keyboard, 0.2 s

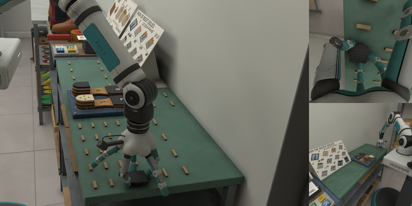R -7 623 850, 0 100 0, 46 0 89, 53, tips 0 -36 147, 112 -36 130, 17 23 148, -24 31 147, -112 -37 129. Base. Camera 641, 3 42 91, 100 -8 0

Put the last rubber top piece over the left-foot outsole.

> r10 x15
